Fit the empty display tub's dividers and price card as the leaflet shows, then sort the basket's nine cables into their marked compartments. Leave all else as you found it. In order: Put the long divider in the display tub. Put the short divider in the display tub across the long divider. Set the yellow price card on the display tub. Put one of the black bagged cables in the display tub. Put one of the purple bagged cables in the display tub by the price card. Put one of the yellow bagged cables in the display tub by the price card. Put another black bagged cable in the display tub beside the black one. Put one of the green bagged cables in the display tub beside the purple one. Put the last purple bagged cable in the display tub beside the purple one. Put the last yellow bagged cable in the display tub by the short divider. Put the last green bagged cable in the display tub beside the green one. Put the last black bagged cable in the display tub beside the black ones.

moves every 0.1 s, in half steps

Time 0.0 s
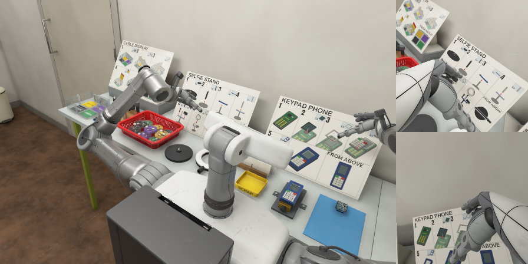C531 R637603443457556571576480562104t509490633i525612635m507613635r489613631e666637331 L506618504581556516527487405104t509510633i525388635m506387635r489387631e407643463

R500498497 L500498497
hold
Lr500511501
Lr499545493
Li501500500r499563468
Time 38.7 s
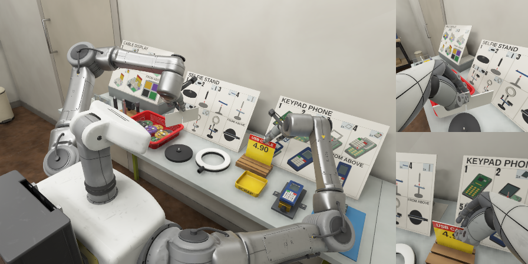C531 R581643477458584534562499578015t516535634i525566635m507567635r489543571e594642363 L489618494538586535557509418000t517458634i525443635m507443635r489453560e404569480

R494520500 L470490510500486503500t499487495e489482486
L489496503t499487495i499508497
Lt499487495
Lt499487495
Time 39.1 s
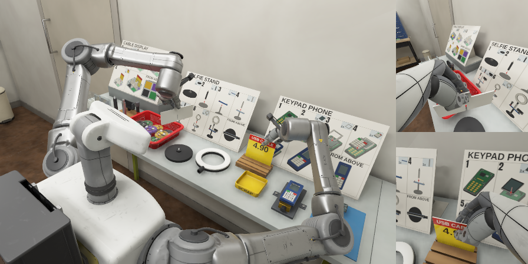C531 R581646477458584535562499578015t516535634i525566635m507567635r489543571e594644363 L485617495535586537561509422000t517458634i526444635m507443635r489453560e402567478

Lt499486495
Lt499486495
Lt499486495
R500498497 Lt499486495
L497498497t499486495
Lt499486495
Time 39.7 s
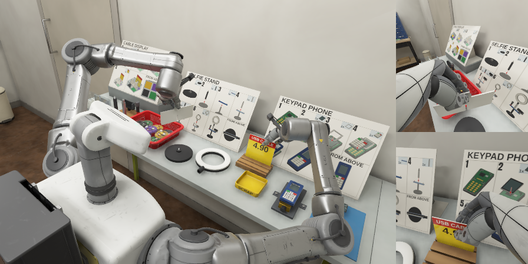C531 R581646477458584535562499578015t516535634i525566635m507567635r489543571e594644363 L485617495534586537561509422000t517458634i526444635m507443635r489453560e402567478

Lt499486495m500505498
Lt499486495
Rt501503500i500497500m500497500 Lt499487495
Rt501505500i500496500m500495500 Lt499487495
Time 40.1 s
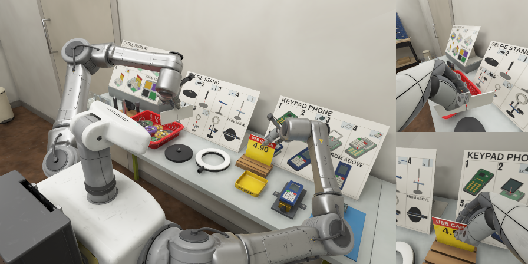C531 R581646477458584535562499578014t516535634i526565635m507566635r489543571e594644363 L485617495534586537561509422000t517458634i526444635m507443635r489453560e402567478

Ri500496500 Lt499487495
Rt501504500i500495500m500495500 Lt499487495
Rt501504500i500495500m500495500 Lt499486495
Ri500495500m500495500 Lt499486495
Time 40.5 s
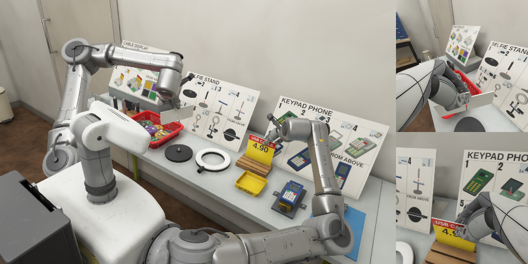C531 R581646477458584535562499578002t517541634i526559635m507559635r489543571e594644363 L485617495534586537561509422000t517458634i526444635m507443635r489453560e402567478

Rt501504500i500495500m500495500 Lt499487495
Rt500503499i499498499m499499499 Lt499487495
Rt501510497i499497498m499497498r500500497 Lt499487495
Rt502516494i498495497m499495496 Lt499487495
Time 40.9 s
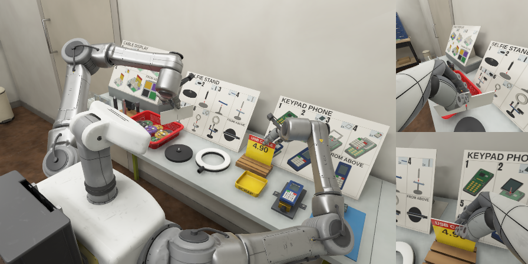C531 R581646477458584535562499578000t517542634i525558635m507558635r489543571e594644363 L485617495534586537561509422000t517458634i526444635m507443635r489453560e402567478

Rt501515494i498494497m500494496r500500497 Lt499487495
Rt501515494i498492497m500492496r500500497 Lt499486495
Rt501514495r500500497 Lt499486495
Rt501514495r500500497 Lt499487495
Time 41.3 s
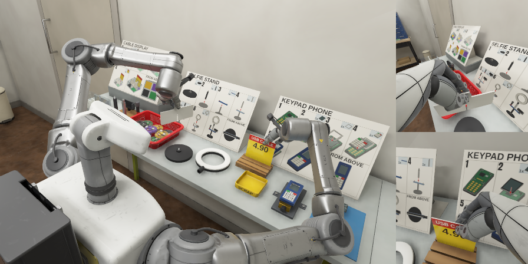C531 R581646477458584535562499578000t517544634i525558635m508557635r489543566e594644363 L485617495534586537561509422000t517458634i526444635m507443635r489453560e402567478

R499486499t501514495r500501497 Lt499487495
R499466499t501514495r500501497 Lt499487495
R494440494503498497500t501514495m498493497r500501497 Lt499487495
R489416486509498494500t501514495 Lt499487495
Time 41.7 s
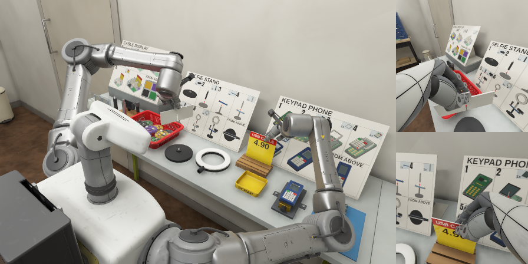C531 R581640477459584535562498579000t517543634i525557635m507557635r489545562e594641363 L485617495534586537561509422000t517458634i526444635m507443635r489453560e402567478

R476402473510500493500t501514495r500501498 Lt499487495
R465402462509500494500t501514495 Lt499487495
R458408457t500515494m500494497r500502499 Lt499487495
R453410456501500499500t500515494e500456503 L499500499t499487495
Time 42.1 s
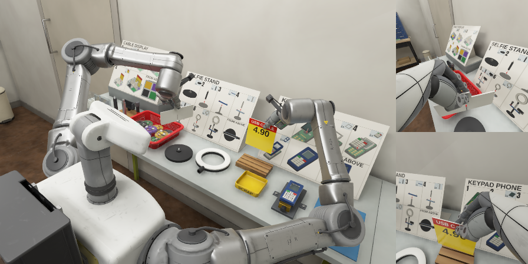C531 R575621471462583540562491578000t517543634i525557635m506557635r489546560e596631361 L485616495534586537561510422000t517458634i526444635m507443635r489453560e402567478

R456420459t500514495 Lt499487495
R463438466t500514495 Lt499487495
R477462477t500514495 Lt499487495
R490482490t500515495 Lt499487495
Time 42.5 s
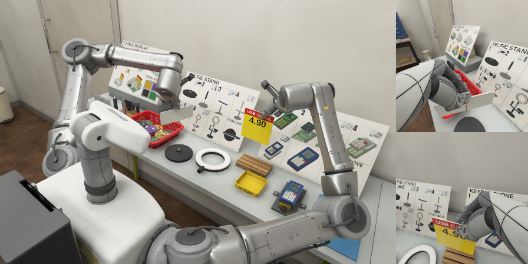C531 R568608464462583540562490578000t517543634i525557635m506557635r489547560e596623361 L485617495534586537561509422000t517458633i526444635m507443635r489453560e402567478

R497494497t500515494 Lt499487495
Rt500515494 Lt499487495
Rt500514494 Lt499487495
Rt499514495 Lt499487495 B500501500
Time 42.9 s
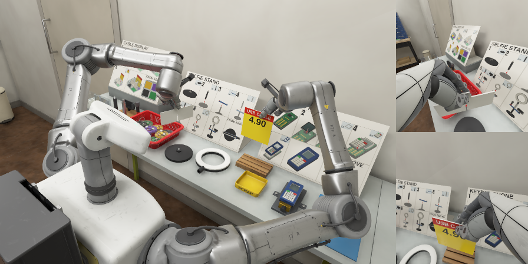C531 R568607464462583540562491578000t517543634i525557635m506557635r489547560e596623361 L485617495534586537561509422000t517458633i526444635m507443635r489453560e402567478

Rt499514495 Lt499487495 B500506500
Rt499514495 Lt499487495 B500514500
Rt499515494 Lt499487495 B499522500
Rt499515494 Lt499487495 B499528500
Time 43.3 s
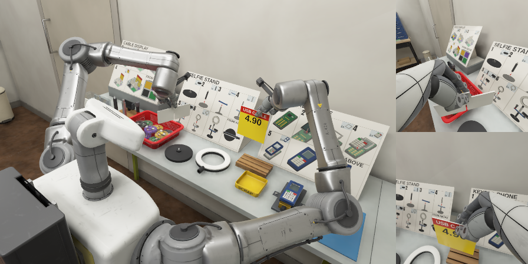C531 R563607467462583540562491578000t517543634i525557635m506557635r489547560e592623364 L480617499534586537561510422000t517458633i526444635m507443635r489453560e398567481

Rt499515494 Lt499487495 B499535500
Rt499514495 Lt499487495 B499542500
Rt499514495 Lt499487496 B499548500
Rt499514495 Lt499487496 B499554501
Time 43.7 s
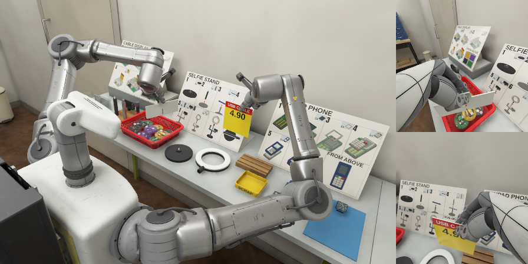C531 R548607478462583540562491578000t517543634i525557635m506557635r489547560e578623374 L466617509534586537561510422000t517458634i526444635m507443635r489453560e385567490

Rt499514494 Lt499487495 B499559501
Rt498514494 Lt499486495 B498564501
Rt498514495 Lt499487495 B498568500
Rt498514495 Lt499487495 B498571500
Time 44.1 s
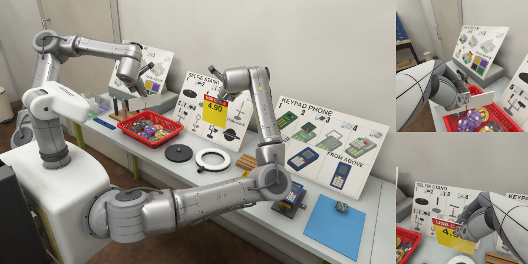C531 R526607493462583540562491578000t517543634i525557635m506557635r489547560e557623389 L443617525534586537561510422000t517458634i526444635m507443635r489453560e363567505

Rt498514495 Lt499487495 B499573501
Rt498515495 Lt499487495 B498575501
Rt498515495 Lt499487495 B498576500
Rt498515495 Lt499487495 B498576500
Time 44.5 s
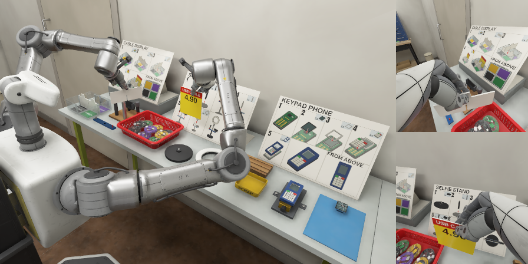C531 R500607512462583540561491578000t517543634i525557635m506557635r489547560e532623407 L418617543534586537562509422000t517458634i526444635m507443635r489453560e338567523

Rt498514494 Lt499487495 B499576501
Rt498514494 Lt499487495 B498575501
Rt497514494 Lt499487496m499505497 B498572501
Rt497514495 Lt499487496 B498570500
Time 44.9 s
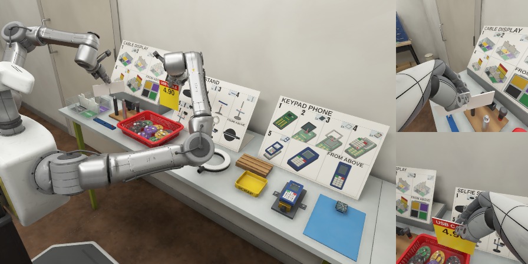C531 R475607530462584540561491579000t517543634i525557635m506557635r489547560e506623425 L392617561534586538562509422000t517458634i526444635m507443634r489453560e313567541

Rt497514495 Lt499487495 B499567500
Rt497514495 Lt499487495 B499562500
Rt497515495 Lt499487495 B499558501
Rt497515495 Lt498487496 B499553501
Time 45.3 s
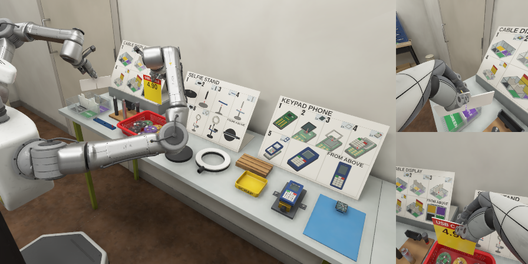C531 R457607543462584539561491579000t517543634i525557635m506557635r489547560e485623440 L374617574534586537562509422000t517458634i526444635m507443634r489453560e291567556

Rt497515495 Lt498487496 B499546501
Rt497514494 Lt498487495 B499540500
Rt497514494 L503496494t498487495 B499534500
Rt496514494 Lt498487495 B499527500
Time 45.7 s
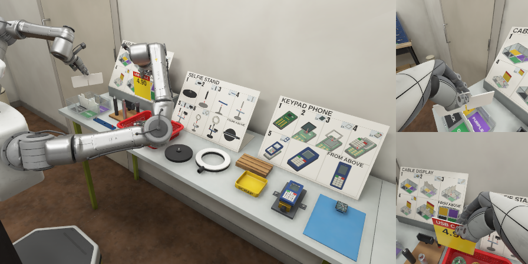C531 R441607554462584539561491579000t517543634i525557635m506557635r489547560e471623451 L358617585534586538562509422000t517458634i526444635m507443634r489453560e277567566

Rt496514495m500495498 Lt498487495 B499519500
Rt496514495 Lt498487495m500505498 B500512500
Rt496514495 Lt498487495
Rt496514495 Lt498487495
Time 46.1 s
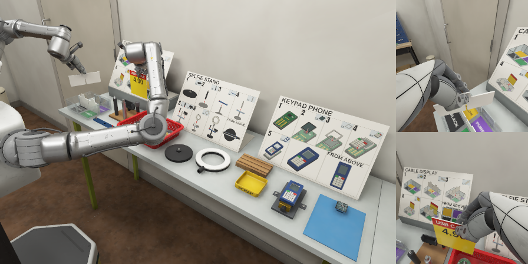C531 R437607557462584539561491579000t517543634i525557635m507557635r489547560e466623454 L355617587534586538562509422000t517458634i526444635m507443635r489453560e272567569

Rt496514495 Lt498487496
Rt496514495 Lt498487496
Rt496514495 Lt498487496
Rt496514494 Lt498487495
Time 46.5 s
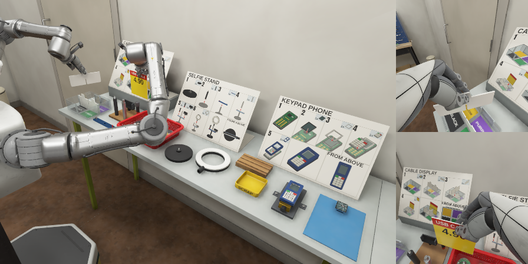C531 R438607556462583540561491579000t517543634i525557635m507557635r489547560e466623454 L355617587534586538562509422000t517458634i526444635m507443635r489453560e272567569

Rt496514494 Lt498487495
Rt496514495 Lt498487495
Rt496514495 Lt498487495
Rt495514495 Lt498487495
Rt495514495 Lt498487496
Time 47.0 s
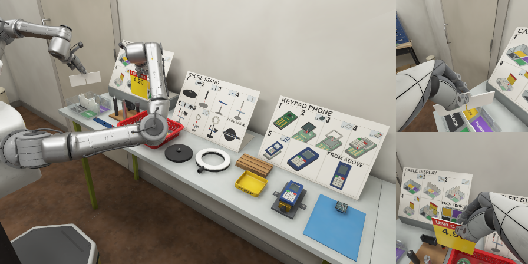C531 R438607556462583540561491579000t517543634i525557635m507557635r489547560e466623454 L355617587534586538562509422000t517458634i526444635m507443635r489453560e272567569

Rt495514495 L496508501500492500500t498487496e511498500
Rt495514495i499493498 L493526504499482499500t498487495e524492496
Rt495514495 L491540508496472499500t498487495e537490495
Rt495514494 L490548510496466499500t498487495e545490495
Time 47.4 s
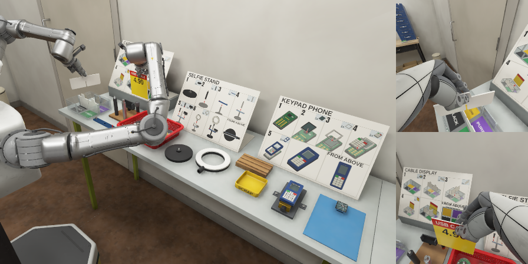C531 R438607556462583540561491579000t517543634i525557635m507557635r489547560e466623454 L354620588532586540568508427000t517458634i526444635m507443635r489453560e276565568

Rt495515494 L490554510496464499500t498487495e550490493
Rt495515494 L490560510496466499500t498487495e552490491
Rt495514495 L491560506497476500500t498487495e547490491
Rt495514495 L494552503499488501500t498487496e535498496
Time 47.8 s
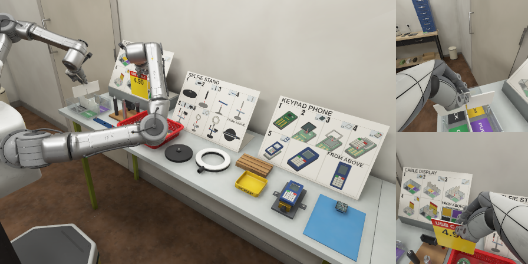C531 R438607556462583539561491579000t517543634i526557636m507557635r489547560e466623454 L352634591522587544585506447000t517458634i526444635m507443635r489453560e285563567

Rt495514495 L496536499t498487496
Rt495515494 L496516499t498487495
Rt495515494 Lt498487495
Rt495514494 Lt498487495
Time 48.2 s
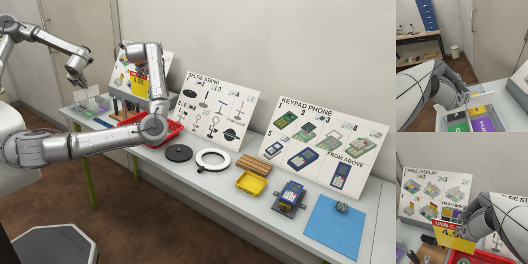C531 R438607556462583540561491579000t517543634i526557636m507557635r489547560e466623454 L352639591520588544585506448000t517458634i526444635m507443635r489453560e288563567

Rt495514495 Lt498487495
Rt495514495 L499500499t498487495
Rt495514495 L500504497501500499500t498487495
Rt495514495 L500508497t498487496
Rt495514495 L500508497t498487496
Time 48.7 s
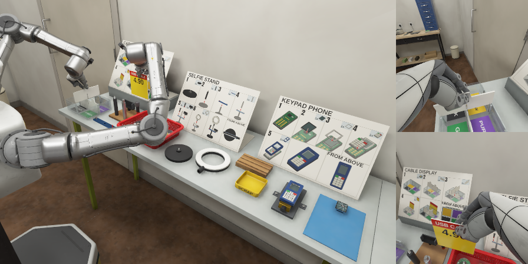C531 R438607556462583540561491579000t517543634i526557636m507557635r489547560e466623454 L352640591521587544585506448000t517458634i526444635m507443635r489453560e288564567

Rt494514495 L497504497t498487495
Rt494514495 L496502499t498487495
Rt494514494 Lt498487495
Rt494514494 L500502497t498487495
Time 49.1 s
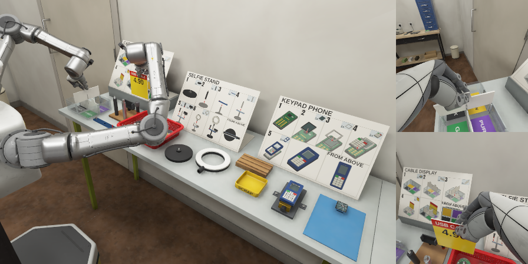C531 R438607556462583540561491579000t517543634i526557636m507557635r489547560e466623454 L352641591521587544585506448000t517458634i526444635m507443635r489453560e289564567

Rt494514495 L501502496t498487495
Rt494514495 L499502499t498487495
Rt494514495 L497504500t498487495
Rt494514495 L497508500t498487495
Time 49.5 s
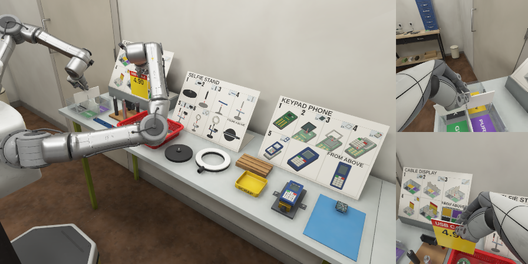C531 R438607556462583540561491579000t517542634i526557635m507557635r489547560e466623454 L352642590521587544585506448000t517458634i526444635m507443635r489453560e289564567

Rt494514495 Lt498487496
Rt494514495 L496502499t498487496
Rt494514495 Lt498487495
Rt494514495 Lt498487495
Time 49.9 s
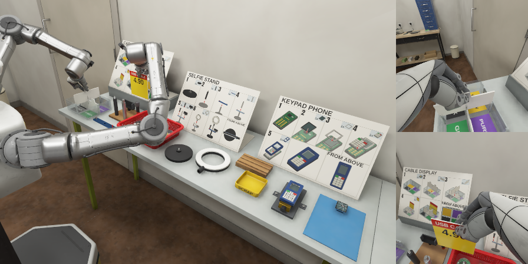C531 R438607556462583540561491579000t517542634i526557636m507557635r489547560e466623454 L352643590521587544585506448000t517458634i526444635m507443635r489453560e289565568

Rt494514495 L499498499t498487495
Rt494514494 L499508499t498487495
Rt494514494 L499524499t498487495
Rt494514495 L499536499t498487495
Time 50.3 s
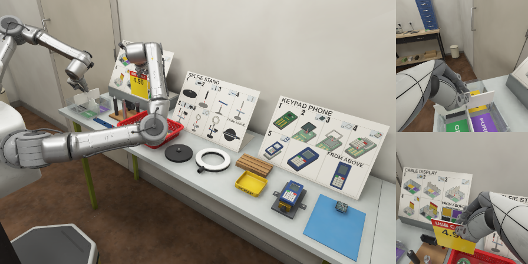C531 R438607556462583540561491579000t517542634i526557635m507557635r489547560e466623454 L352645590521587544585506448000t517458634i526444635m507443635r489453560e290566569

Rt495514495 L500540500t498487495
Rt495514495 L499538499t498487496
Rt495514495 L499534499t498487496
Rt495514495 L499528499t498487496
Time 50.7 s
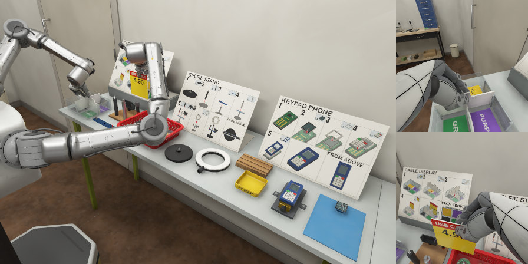C531 R438607556462583540561491579000t517542634i526557635m507557635r489547560e466623454 L352653590521587544585506448000t517458634i526444635m507443635r489453560e294569571

Rt495514495 L499520499t498487495
Rt495514495 L497512497t498487495
Rt495514495 Lt498487495
Rt495514495 L499500499t498487495
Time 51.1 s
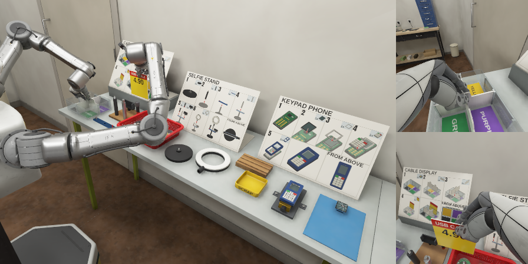C531 R438607556462583540561491579000t517542634i526557635m507557635r489547560e466623454 L352656590521587544585506448000t517457634i526444635m507442635r489453560e295571572

Rt495514495i498493497 Lt498488495e506498497
Rt495514495 Lt498488495
Rt495514495 Lt498487496
Rt495514494 Lt498488496
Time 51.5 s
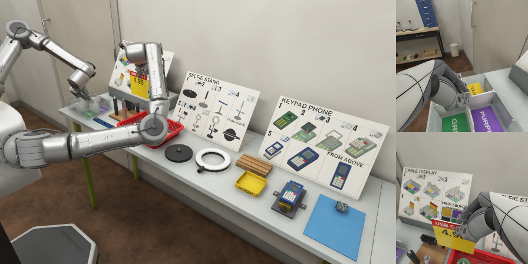C531 R438607556462583540561491579000t517542634i525556635m507557635r489547560e466623454 L352656590521587544585506448000t517458634i526444635m507442635r489453560e295570571

Rt495514494 Lt499494498i499503499m499503499
Rt495514495 Lt500500499i500499500m500501500
Rt495514495 Lt500501500m500499500
Rt495514495 Lt500501500
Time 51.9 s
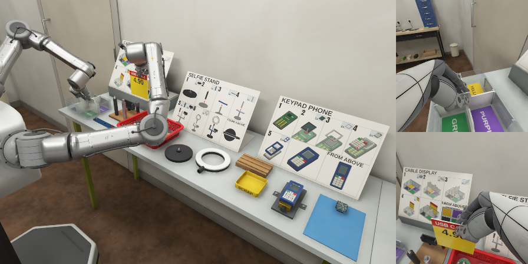C531 R438607556462583540561491579000t517542634i525556635m507556635r489547560e466623454 L352656590521587544585506448001t517459633i526442636m507441635r489453560e295570571

Rt495514495 Lt500501500i500499500m500499499
Rt495514495 Lt500502500i500499500m500498500
Rt495514495 Lt499506500i500493500m500494500r500501501
Rt495514495 Lt498509501i500492500m500494500r500502505
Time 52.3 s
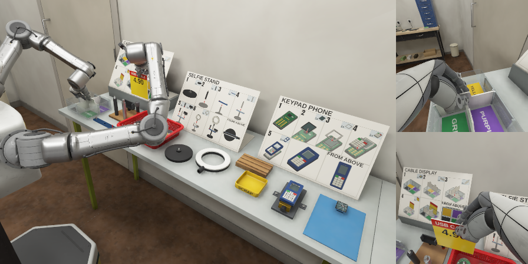C531 R438607556462583540561491579000t517542634i525556635m507556635r489547560e466623454 L352656590521587544585506448007t517461633i526438636m507437635r489454561e295570571

Rt495514495 Lt498510501i500494500r500503507
Rt495514495 Lt498509501r500503507
Rt495514495 Lt499508501r500501506
Rt495514495
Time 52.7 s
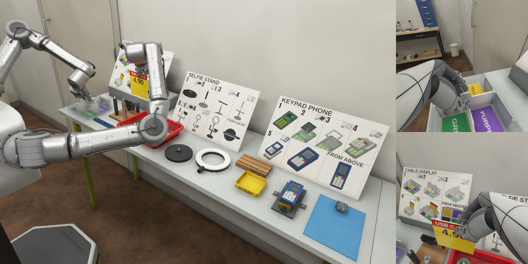C531 R438607556462583540561491579000t517542634i525556635m507556635r489547560e466623454 L352656590521587544585506448017t516468634i526434636m507434635r489457570e295570571

Rt495514495
Rt495514495 Lr500500501
Rt495514495 Lt499504501
R487498507t495514495 L499488499
R470500521t495514495 L497466497t499504502
R446500539t495514495 L483444500500504500500t500499501
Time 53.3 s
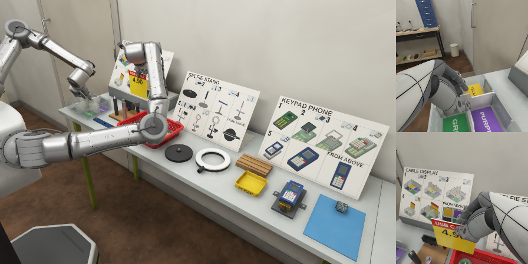C531 R436607558461583539561491579000t517542634i525556635m507556635r489547560e466623456 L352653590521587544585506448022t515472635i526434636m507434635r489457571e294569570

R426502553500502500500t495514495 L460430508499510499500t501495500
R413500563t495514495 L435436519500520497500t501493499
R410502565501502499500t495514495 L415452533499526496500
R413502565t495514495e458492577 L405464540497530497500e336516487
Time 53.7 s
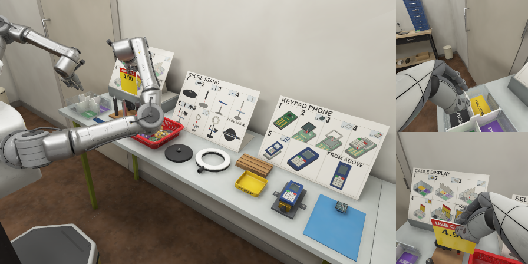C531 R422608569462583540562491578000t517542634i525556635m507556635r489547560e460619470 L343642593526587541580505440016t516467635i526434636m507434635r489457571e271566568

R414504564t495514495 L405466540499532499500e329532477
R416502563501502501500t495514495 L405464537500532497500e328550467
R414502561t495514495 L405464537500532497500
R414504561503502500500t495514495 L406464539500530497500
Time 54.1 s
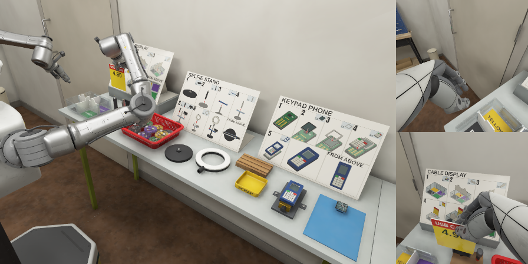C531 R402609584462583540563491578000t517542634i525556635m507556635r489547560e449616485 L322634602538587531561502421015t516465634i526434636m507434635r489457571e234576562

R416506563t495514495 L406466539500530497500
R423516559503502500500t495514495 L420470533500526497500
R427534554t495514495e446512553 L437476525499522499500
R440550545t495514495e454526545 L465484512500514500500
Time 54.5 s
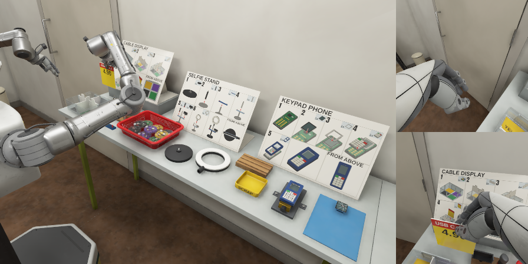C531 R385613597463583541563490577000t517542634i525556635m507557635r489547560e438614497 L305628609545587522545500411015t516465634i526434636m507434635r489457571e211594552

R452556536t495514495e463530536 L487492504
R459556529t495514495e470528527
R459556526t495514495e469528528 L501496496
R460550525t495514495e471530522
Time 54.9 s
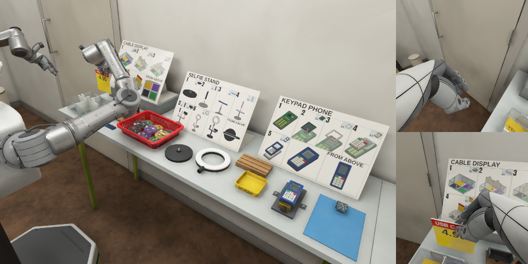C531 R376625605463583541563490577000t517542634i525556635m507557635r489547560e431620503 L304628610545587522543500410015t516465634i526434636m507434635r489457571e209596550

R466540519t495514495
R480528511t495514495
R491510503t495514495
Rt495514495
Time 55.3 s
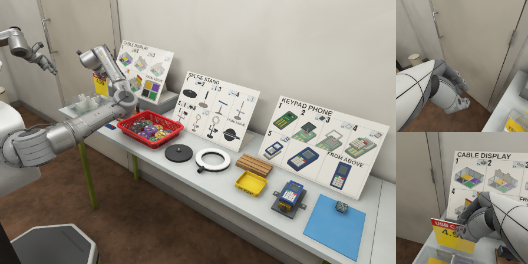C531 R370631609463583541563490577000t517542634i525556635m507557635r489547560e428623506 L303627610545587522543500410015t516465634i526434636m507434635r489457571e209596550

Rt495514495
Rt495514495
Rt495514495i499494498
Rt495514495
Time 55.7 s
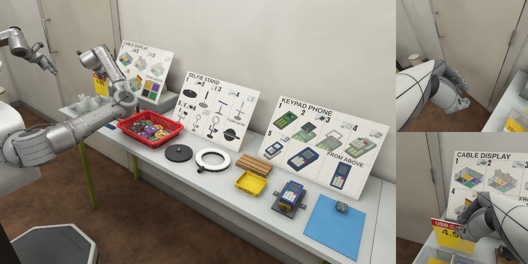C531 R370631608463583542563490577000t517542634i525556635m507557635r489547560e428623506 L303627610545587522543500410015t516465634i526434636m507434635r489457571e209596550

R503498497t495514494 L503498497
Rt495514495
Rt495514495i498494497
Rt495514495 L501496496
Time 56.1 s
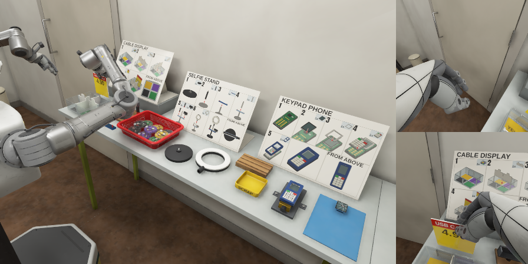C531 R371631608462583542563490577000t517543634i526557635m507557635r489547560e428623506 L304627610545587522543500410015t516465634i526434636m507434635r489457571e210596551

Rt495514495
R499498496499500499500t495514495
R492496491496500496500t495514495 L500498497
R485496487494500491500t495514495i499493497
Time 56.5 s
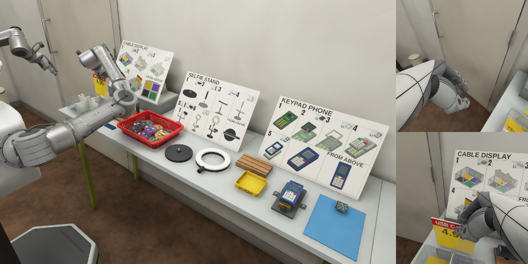C531 R370631608464584540563490577000t517543634i525557635m507557635r489547560e427622506 L304627610545587522543500410015t516465634i526434636m507434635r489457571e210596551

R485500487496500493500t495514495
R489506489497500494500t495514495
R494512491t495514495i498494498
R499510496t495514495
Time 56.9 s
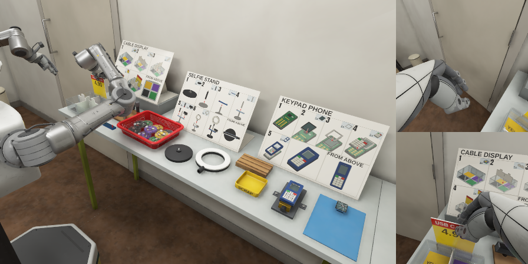C531 R368633606467586538563490577000t517543634i526557635m507557635r489547560e426621507 L304627610545587522543500410015t516465634i526434636m507434635r489457571e210596551

R496506501t495514495
R493502501500498503500t494514495
R497504497503498506500t494514495
R509508492506500509500t494514495
